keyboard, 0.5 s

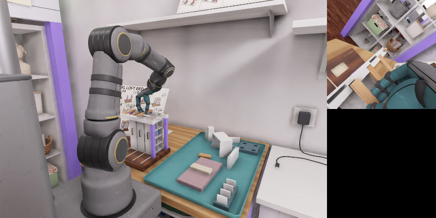R -92 234 847, 0 100 0, -85 0 53, 10, tips 13 26 105, 21 49 106, 5 49 106. Base. Camera 438, 0 26 97, 100 2 0

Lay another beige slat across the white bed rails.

> f9 w1 x10
